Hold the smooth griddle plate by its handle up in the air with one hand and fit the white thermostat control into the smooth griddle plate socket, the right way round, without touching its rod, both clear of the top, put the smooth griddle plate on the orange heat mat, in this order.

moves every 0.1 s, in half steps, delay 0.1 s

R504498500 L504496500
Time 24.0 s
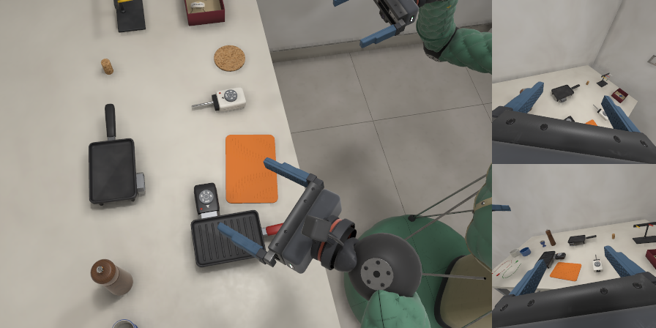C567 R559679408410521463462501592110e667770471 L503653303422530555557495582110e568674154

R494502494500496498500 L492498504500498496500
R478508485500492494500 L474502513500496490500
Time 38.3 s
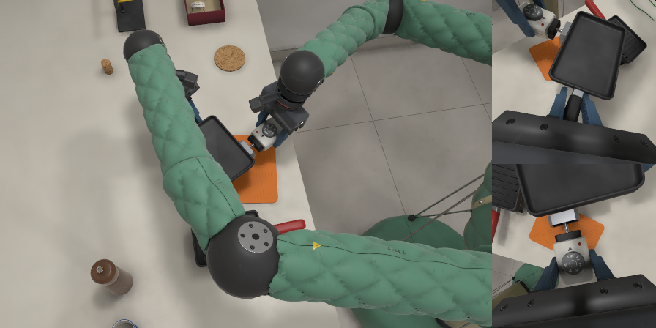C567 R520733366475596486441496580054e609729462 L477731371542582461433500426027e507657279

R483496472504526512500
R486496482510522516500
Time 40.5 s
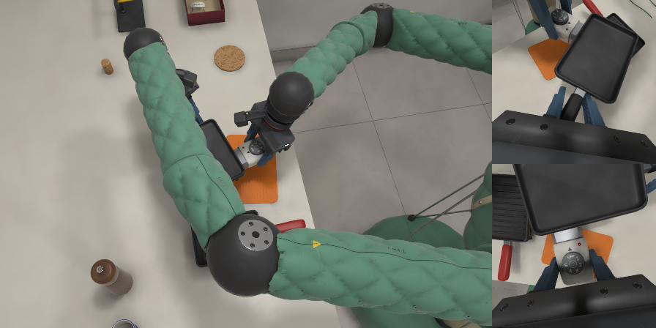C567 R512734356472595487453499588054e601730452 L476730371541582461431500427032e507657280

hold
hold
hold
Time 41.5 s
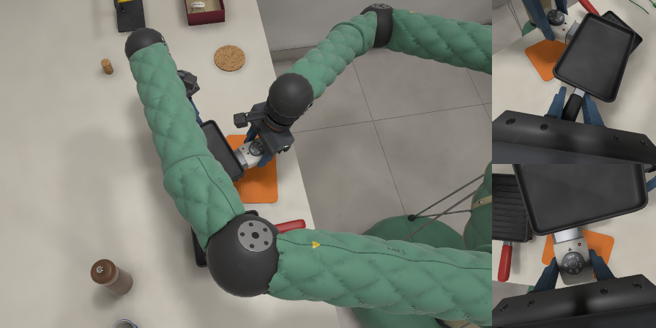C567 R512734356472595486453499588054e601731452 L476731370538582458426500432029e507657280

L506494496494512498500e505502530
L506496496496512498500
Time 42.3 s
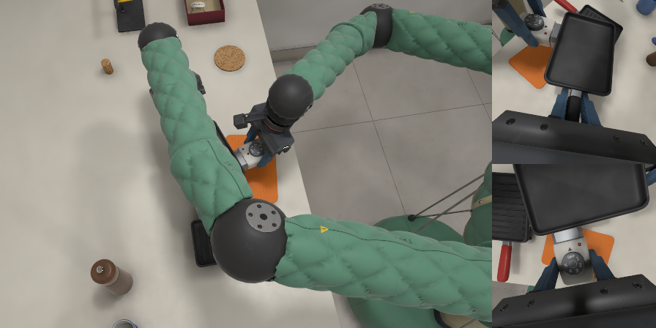C567 R512734356473595487453498588054e601730452 L475731369527582449413498450022e509651283

L504494500500498500500
hold
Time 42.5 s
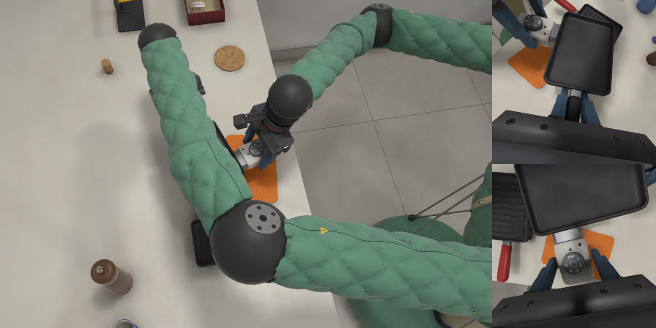C567 R512734356473595487453499588079e601731452 L475731369527582450414497449022e509651282

hold
hold
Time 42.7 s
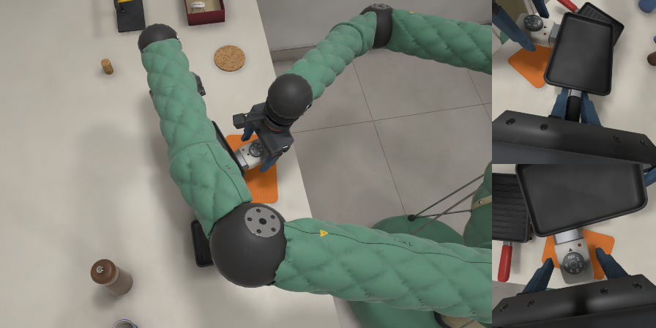C567 R512734356473595486453499588079e601731452 L475731369527583450414497449022e509651282

hold
L504494500496500498500
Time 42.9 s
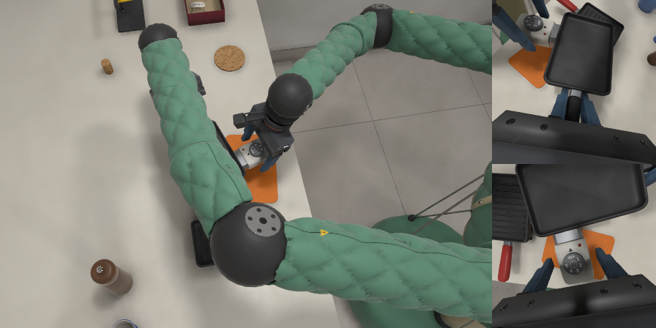C567 R512734356473595486453499588079e601731452 L476731369527582450414497449022e509651282

hold
hold
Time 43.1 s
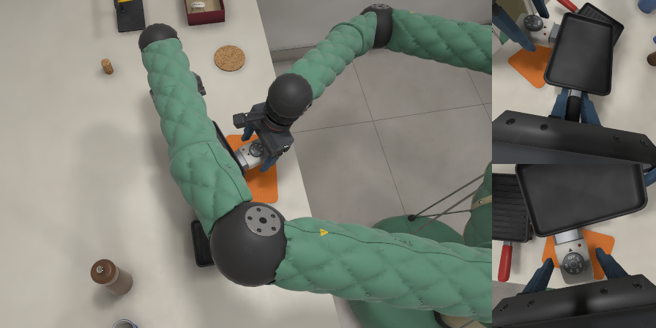C567 R512734356473595486453499588079e601731452 L476731369527582450414497449022e509651283

hold
L504490502
L506488500e503506524
L506488500
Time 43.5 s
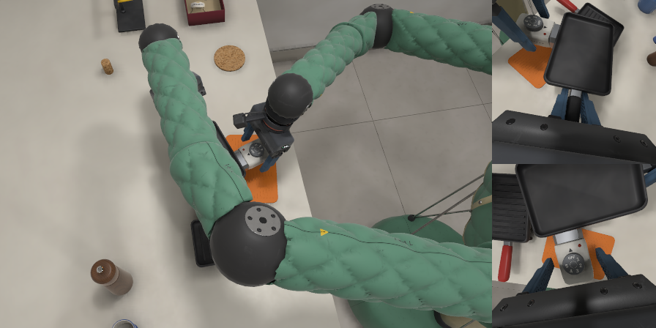C567 R512734356473595486453499588079e601731452 L476731369527582450414497449022e509650283

hold
hold
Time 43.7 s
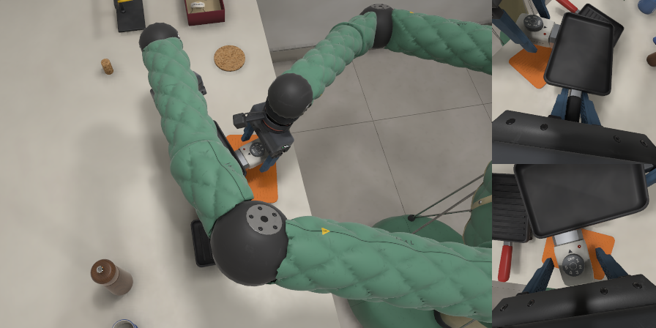C567 R512734356473595486453499588079e601731452 L476730369527582450414497449022e509650283

hold
R506482502
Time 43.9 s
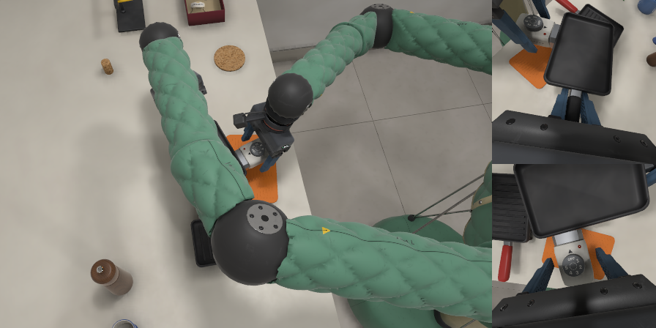C567 R512734356473595486453499588079e601731452 L476730369527582450414497449022e509650283

R512466506
R524446513e501456526
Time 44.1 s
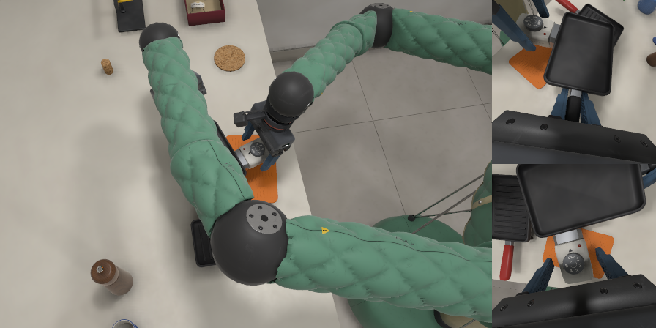C567 R513731357473595486453499588079e601729453 L476730369527582450414497449022e509650283

R535432523e505438540 L506492500
R551438541e526436561 L514494504496504496500
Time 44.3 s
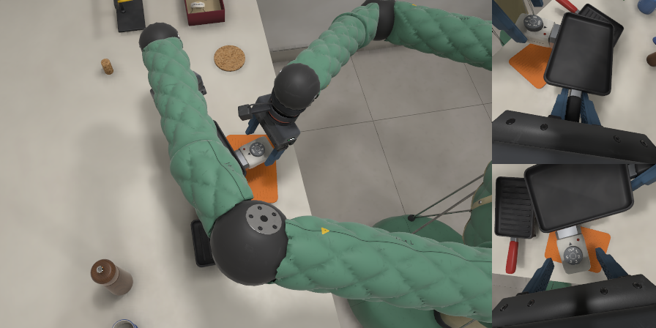C567 R516724359473595486453499588079e601722457 L476730369527582450414497449022e509649283

R565456552e546444575 L524496505496510496500
R572466564e558466573 L540498509494516496500
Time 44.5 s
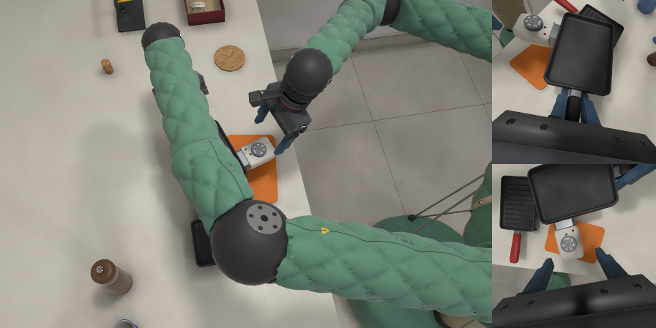C567 R523719365472595486453499588079e606715466 L478731369525582449412497453022e509649283

R574474566 L554500513494520494500
R574478566 L566504514494524492500
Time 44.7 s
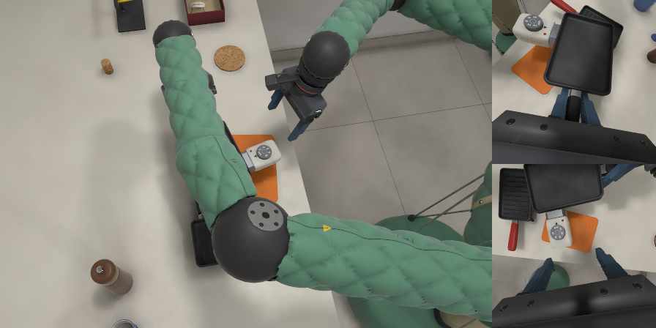C567 R531717372472595486453499588079e613713473 L484731371522581446409498460022e509649284

R574476566 L572504516492528492500
R574476562 L574504518492528492500e507502540
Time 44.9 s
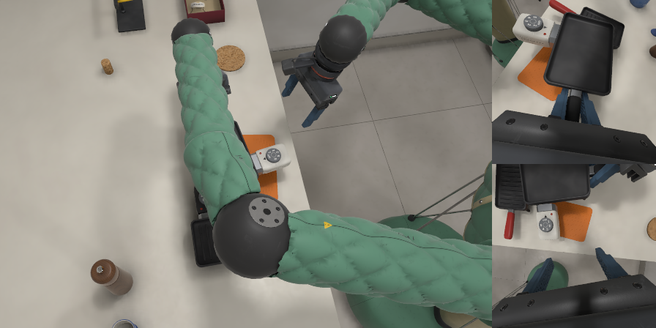C567 R539714379472595486453499588079e621712479 L492733372517580442405499470022e510649286

R574476564 L576504518494528492500
R570478562e580476558 L576504518492530494500
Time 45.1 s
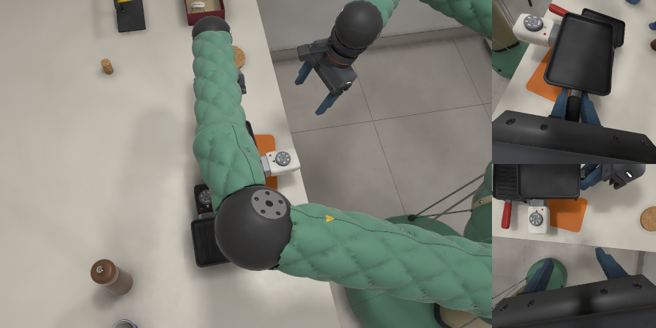C567 R547712386472595486453499588079e629712485 L500734374512579440402501481022e510647288

R563478556e582458558 L572508518492528494500
R549482543e565472542 L556522515494520494500
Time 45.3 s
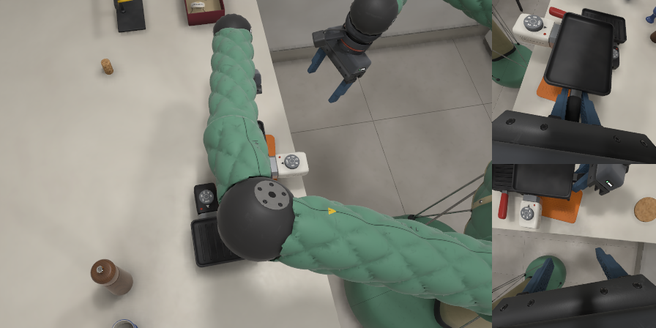C567 R554710392472595486453499588079e638706492 L508735376506578437400502492022e511647292

R533488527 L532536505496512496500
R512496510 L512538500
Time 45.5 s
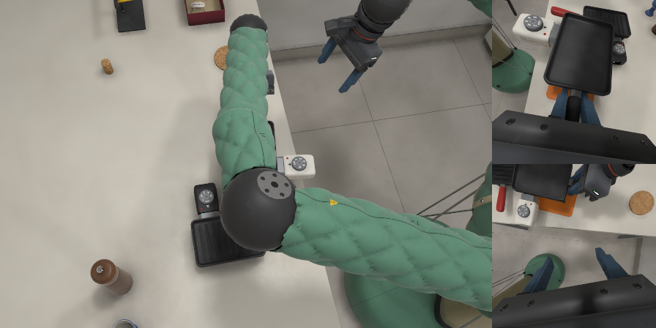C567 R558709396472595486453499588079e642705494 L512740377504577437400503497022e511649294

L504526498
R500498496 L500508496
